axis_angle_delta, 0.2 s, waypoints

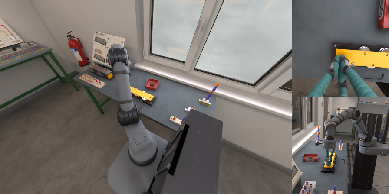R 479 -378 58, 1 0 -100, -67 -74 0, 7. Base. Head -59 49. Camera -19 102 670, 34 -56 -75, -86 -51 0

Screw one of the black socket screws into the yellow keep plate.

position: 0.0 0.0 0.1; rotation: -0.38 0.65 0.66 0.1; gripper: 1.9
base: -0.1 0.0 0.0
head: 0.4 0.1
